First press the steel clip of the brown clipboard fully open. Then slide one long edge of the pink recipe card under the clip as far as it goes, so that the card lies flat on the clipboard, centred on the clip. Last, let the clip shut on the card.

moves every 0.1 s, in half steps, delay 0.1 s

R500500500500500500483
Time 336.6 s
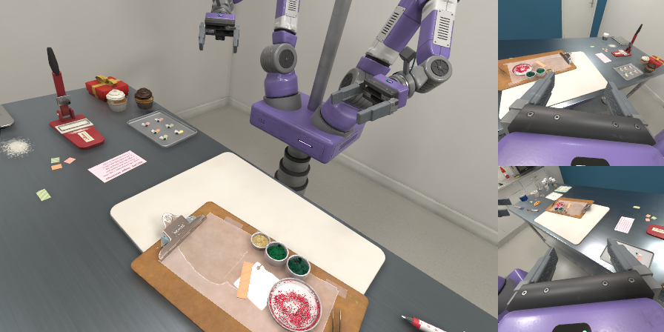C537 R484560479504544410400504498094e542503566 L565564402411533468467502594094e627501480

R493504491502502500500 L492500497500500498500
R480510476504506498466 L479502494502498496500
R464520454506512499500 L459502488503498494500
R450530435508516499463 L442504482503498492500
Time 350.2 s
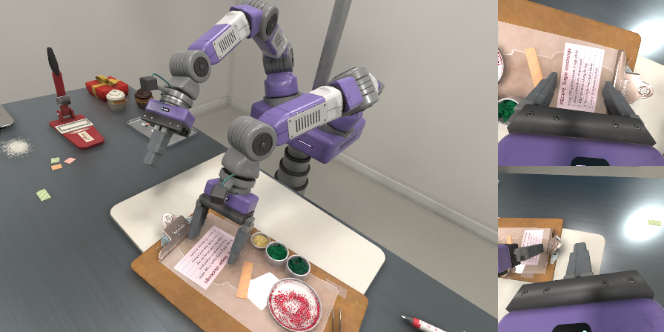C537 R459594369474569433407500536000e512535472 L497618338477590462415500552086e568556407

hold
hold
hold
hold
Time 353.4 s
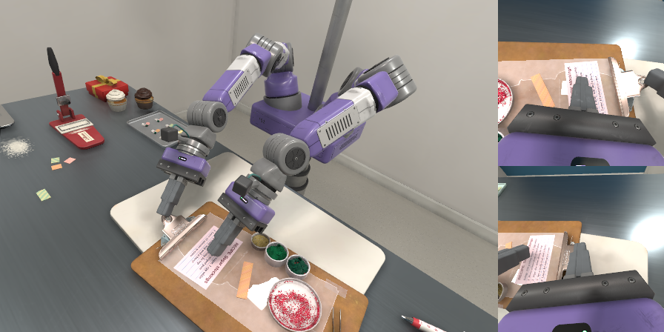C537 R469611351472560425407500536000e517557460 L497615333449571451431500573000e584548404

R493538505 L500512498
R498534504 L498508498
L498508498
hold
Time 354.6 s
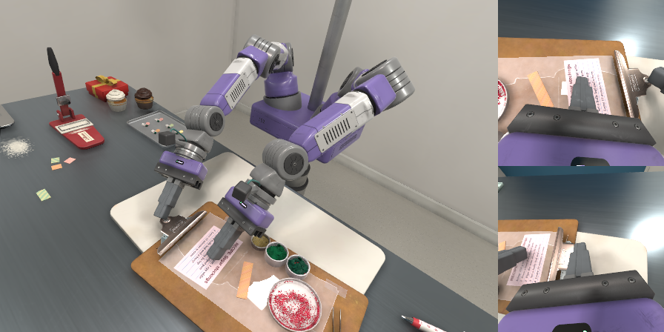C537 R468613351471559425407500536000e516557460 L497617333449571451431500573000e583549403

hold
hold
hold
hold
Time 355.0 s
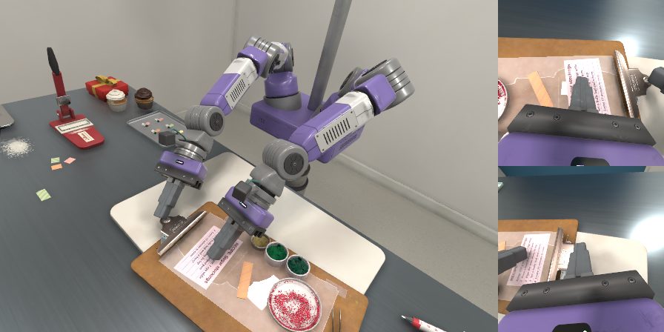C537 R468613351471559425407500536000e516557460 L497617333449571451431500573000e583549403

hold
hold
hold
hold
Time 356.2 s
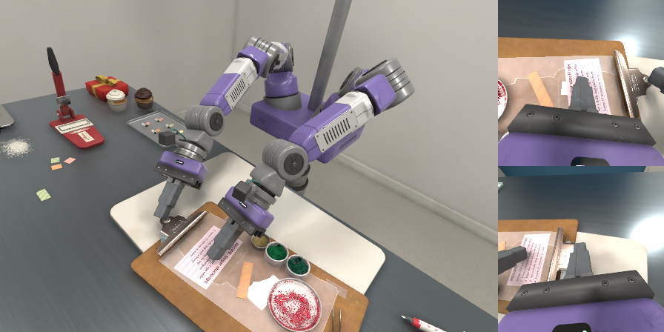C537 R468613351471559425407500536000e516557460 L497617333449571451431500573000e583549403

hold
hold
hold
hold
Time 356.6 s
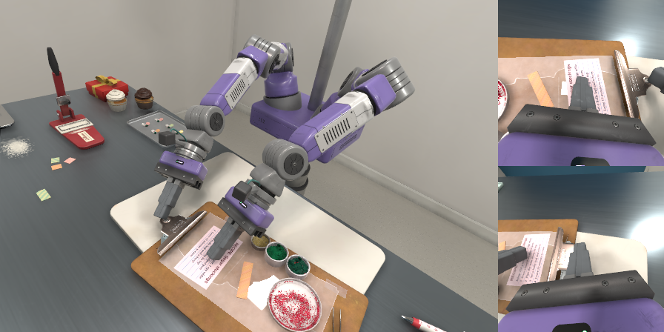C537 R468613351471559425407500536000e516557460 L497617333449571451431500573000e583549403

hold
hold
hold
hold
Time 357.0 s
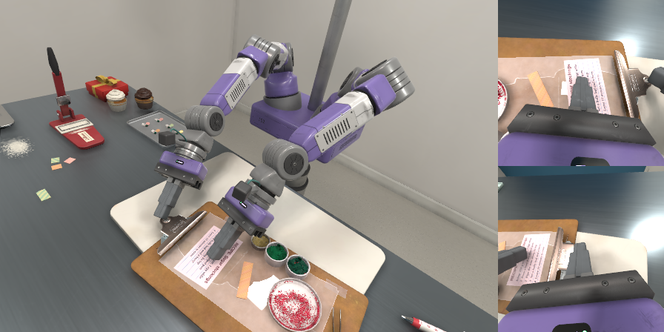C537 R468613351471559425407500536000e516557460 L497617333449571451431500573000e583549403

hold
hold
hold
hold
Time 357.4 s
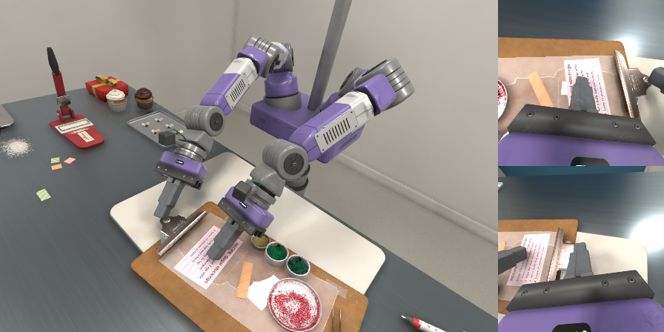C537 R468613351471559425407500536000e516557460 L497617333449571451431500573000e583549403

hold
hold
hold
hold
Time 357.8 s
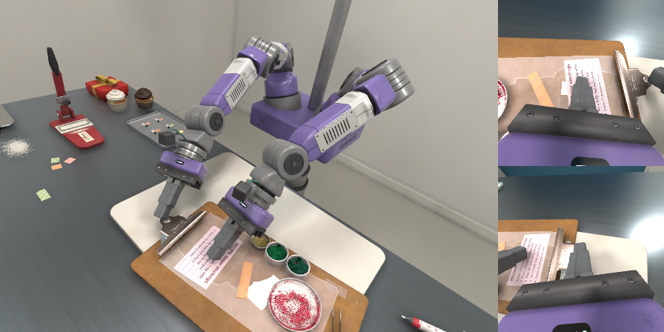C537 R468613351471559425407500536000e516557460 L497617333449571451431500573000e583549403

hold
hold
hold
hold
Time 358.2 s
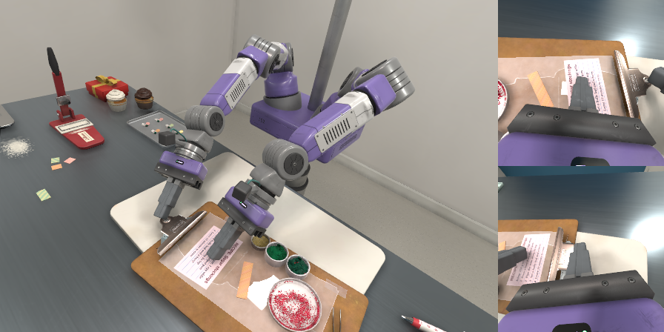C537 R468613351471559425407500536000e516557460 L497617333449571451431500573000e583549403

hold
hold
hold
hold
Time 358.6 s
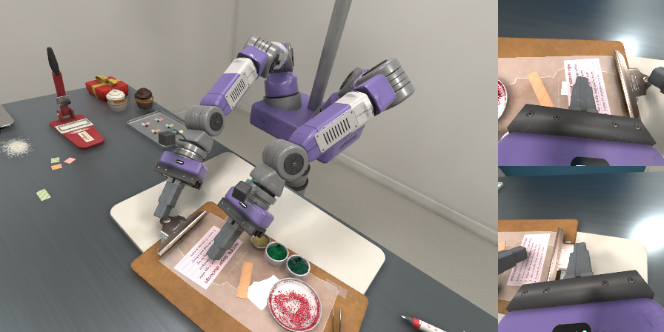C537 R468613351471559425407500536000e516557460 L497617333449571451431500573000e583549403

hold
hold
hold
hold
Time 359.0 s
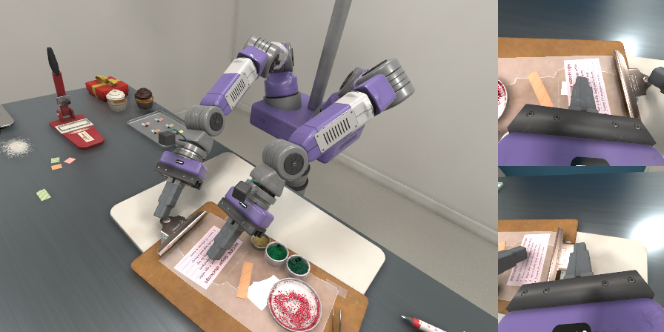C537 R468613351471559425407500536000e516557460 L497617333449571451431500573000e583549403

hold
hold
hold
L494502501
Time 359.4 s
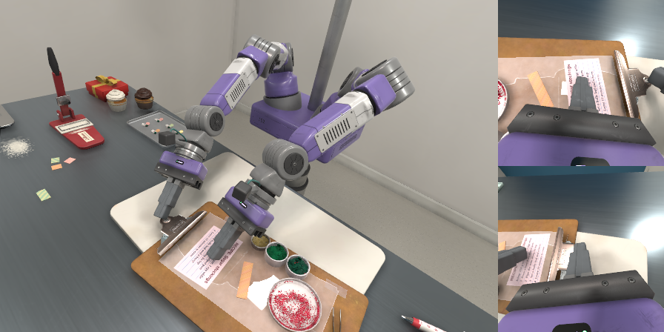C537 R468613351471559425407500536000e516557460 L497617333449571451431500573000e583549403

L487502505500502500500
L481502508
L479502510
L479502510500502500500
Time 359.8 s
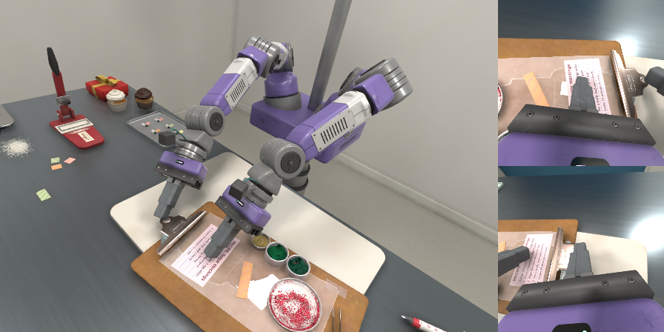C537 R468613351471559425407500536000e516557460 L495617334448571452432500573000e582549404

L481502510
R504528502 L481502510
L481502508
L485504507
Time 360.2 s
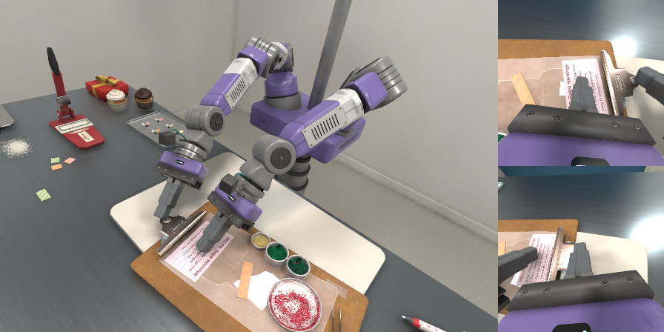C537 R468613351471559425407500536000e516557460 L491617338448571452433500574000e578549405

L487504505
L492502503
L494502501
L496502500500502500500
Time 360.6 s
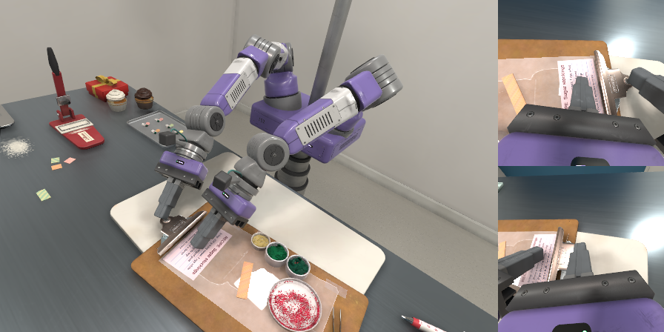C537 R468613351471559425407500536000e516557460 L488617339448571452433500574000e577549405

hold
hold
hold
R502528504
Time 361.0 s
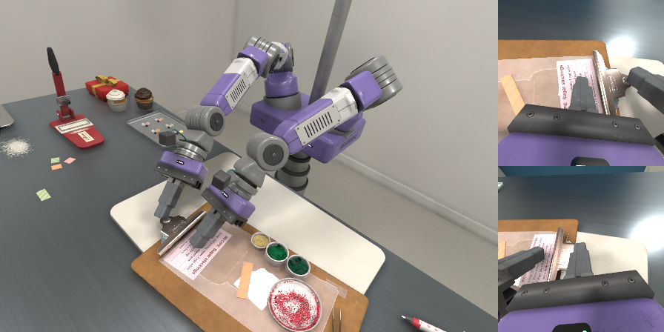C537 R468613351471559425407500536000e516557460 L488617339447570452433500575000e577549405

hold
L498504496
hold
L498504496
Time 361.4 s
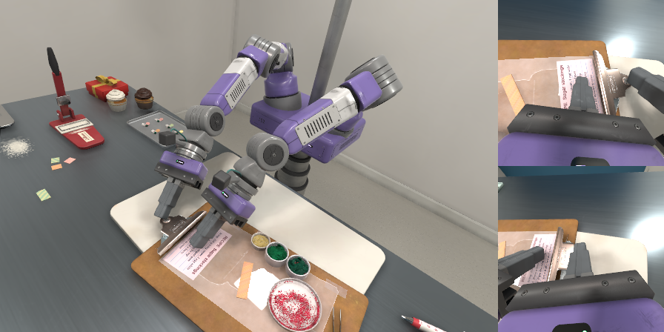C537 R468613351471559425407500536000e516557460 L488617339447570452433500575000e577549405

hold
hold
hold
hold
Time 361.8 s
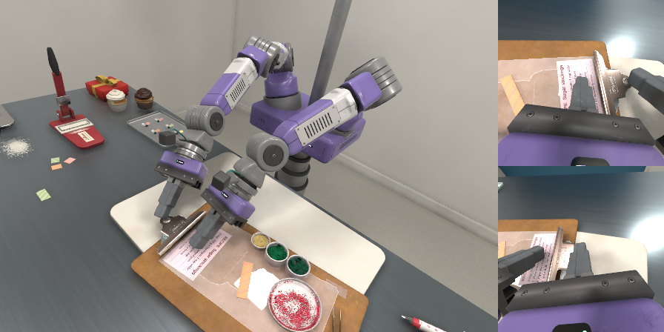C537 R468613351471559425407500536000e516557460 L488617339447570452433500575000e577550405

hold
hold
hold
hold
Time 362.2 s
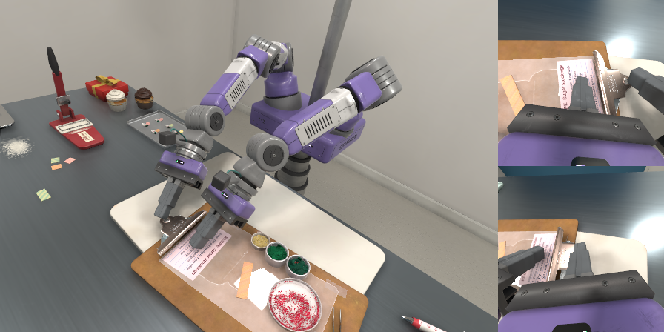C537 R468613351471559425407500536000e516557460 L488617339447570452433500575000e577550405

hold
hold
hold
hold
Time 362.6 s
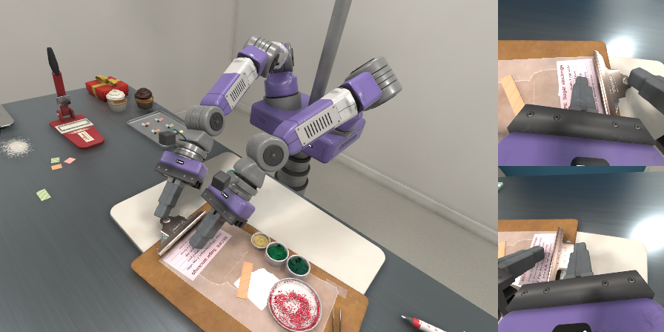C537 R468613351471559425407500536000e516557460 L488617339447570452433500575000e577550405

hold
hold
hold
hold
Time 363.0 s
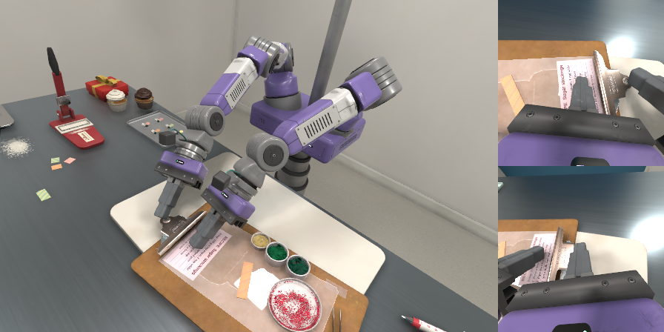C537 R468613351471559425407500536000e516557460 L488617339447570452433500575000e577550405

hold
hold
hold
hold
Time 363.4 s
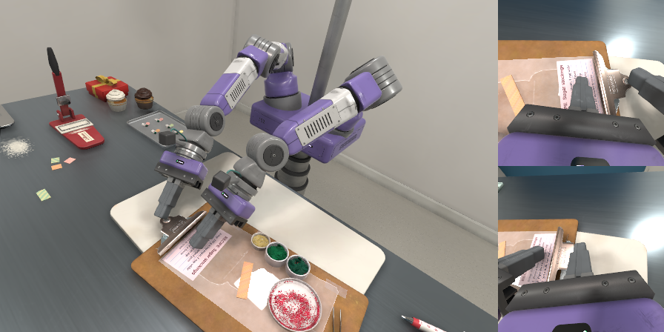C537 R468613351471559425407500536000e516557460 L488617339447570452433500575000e577550405

hold
hold
hold
hold
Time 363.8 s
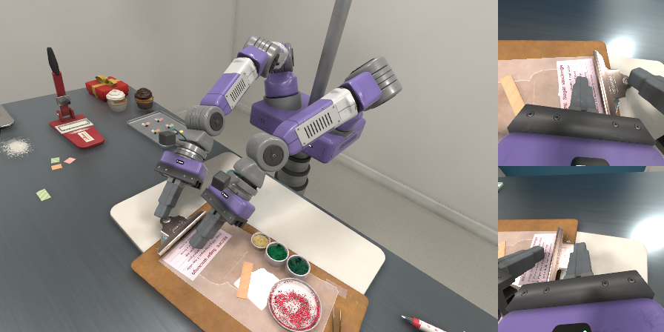C537 R468613351471559425407500536000e516557460 L488617339447570452433500575000e577550405

hold
hold
hold
hold
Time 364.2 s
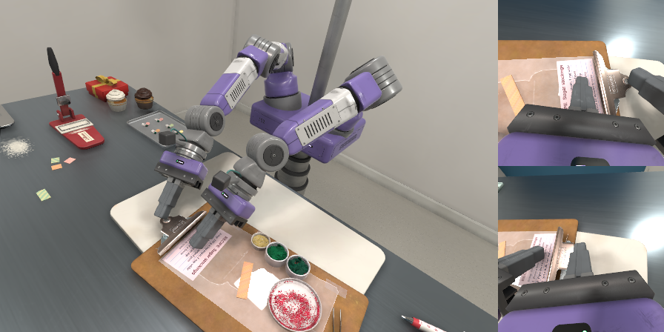C537 R468613351471559425407500536000e516557460 L488617339447570452433500575000e577550405

hold
hold
hold
hold
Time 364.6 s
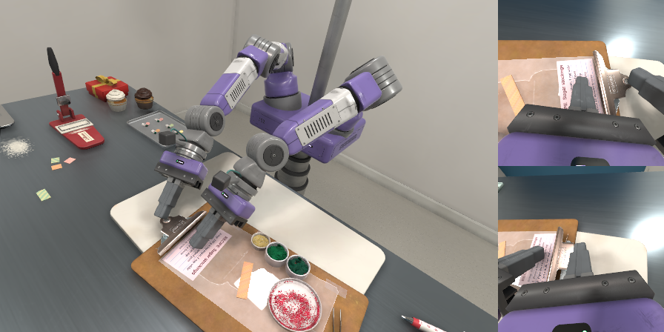C537 R468613351471559425407500536000e516557460 L488617339447570452433500575000e577550405

hold
hold
hold
hold
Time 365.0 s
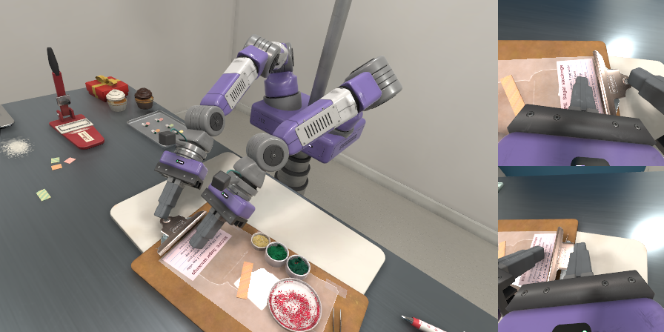C537 R468613351471559425407500536000e516557460 L488617339447570452433500575000e577550405

hold
hold
hold
hold
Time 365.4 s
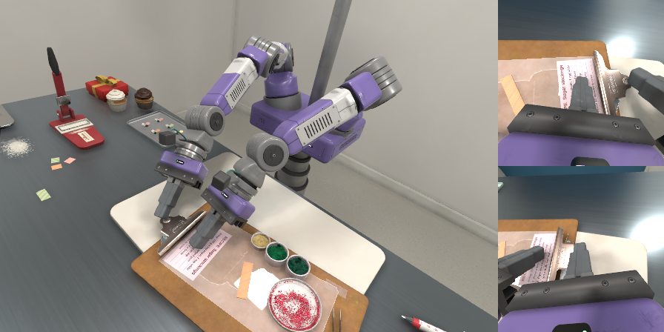C537 R468613351471559425407500536000e516557460 L488617339447570452433500575000e577550405

hold
hold
hold
hold
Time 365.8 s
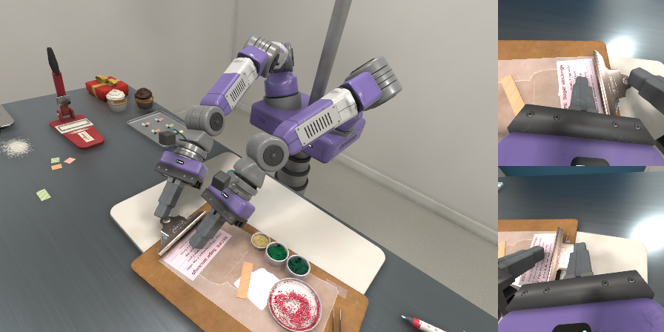C537 R468613351471559425407500536000e516557460 L488617339447570452433500575000e577550405

hold
hold
hold
hold
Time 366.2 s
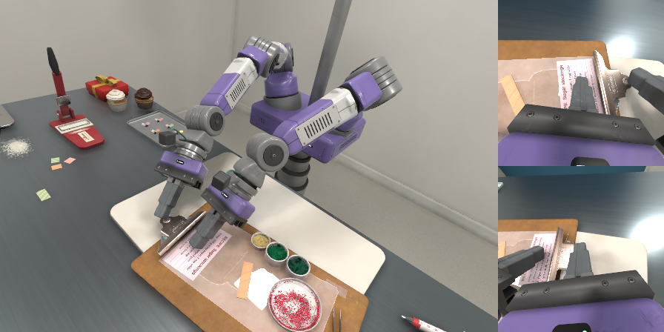C537 R468613351471559425407500536000e516557460 L488617339447570452433500575000e577550405

hold
hold
hold
hold
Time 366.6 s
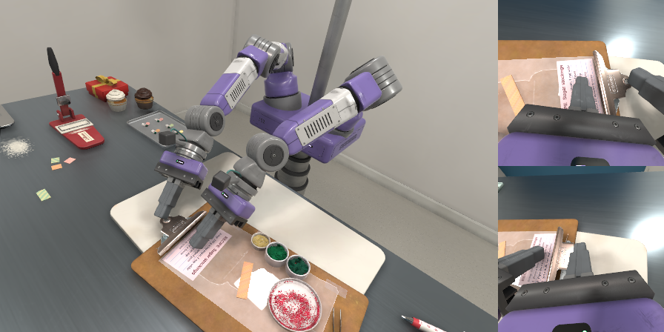C537 R468613351471559425407500536000e516557460 L488617339447570452433500575000e577550405

hold
hold
hold
hold
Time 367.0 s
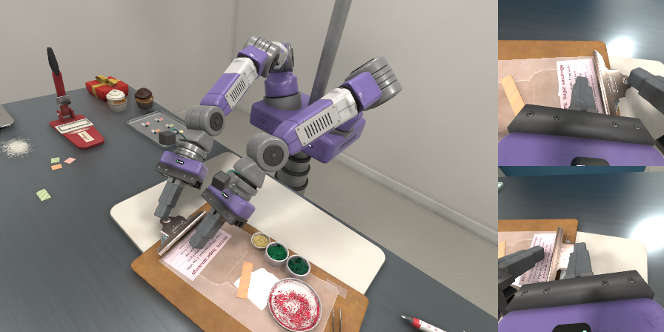C537 R468613351471559425407500536000e516557460 L488617339447570452433500575000e577550405

hold
hold
hold
hold
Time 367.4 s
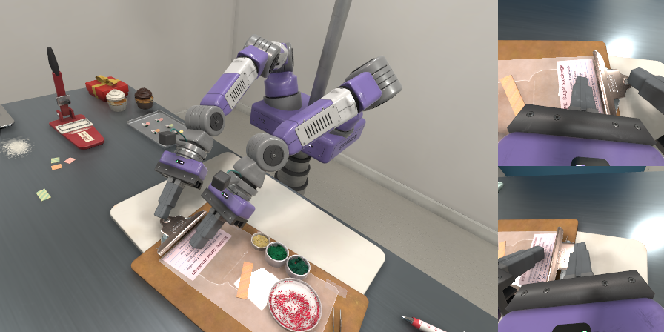C537 R468613351471559425407500536000e516557460 L488617339447570452433500575000e577550405

hold
hold
hold
hold
